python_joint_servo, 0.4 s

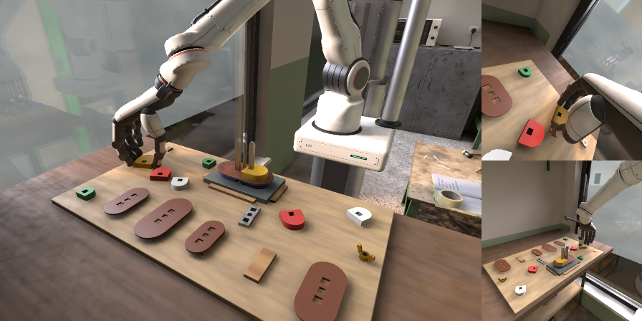R joints 27 25 100 -56 40 67, 614 -361 33, 0 0 -100, 35 -94 0, 49, tips 22 31 177, 30 101 178, 6 101 178, -18 100 173, -39 104 155. Torso joints 459. Base. Camera 1054 184 380, -77 -44 -47, -51 86 1
arm.servo_j([0.465, 0.443, 1.749, -0.982, 0.698, 1.162])
arm.gripper.move(0.049)
arm.move_thumb(0.022, 0.031, 0.177)
arm.move_index(0.030, 0.101, 0.178)
arm.move_middle(0.006, 0.101, 0.178)
arm.move_ring(-0.018, 0.100, 0.173)
arm.move_little(-0.039, 0.104, 0.155)
torso.move(0.459)
base.move(0.000, 0.000, 0.000)

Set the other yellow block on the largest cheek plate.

arm.servo_j([0.464, 0.436, 1.747, -0.974, 0.706, 1.150])
arm.gripper.move(0.030)
arm.move_thumb(0.023, 0.048, 0.174)
arm.move_index(0.029, 0.092, 0.176)
arm.move_middle(0.006, 0.096, 0.176)
arm.move_ring(-0.018, 0.096, 0.173)
arm.move_little(-0.039, 0.099, 0.155)
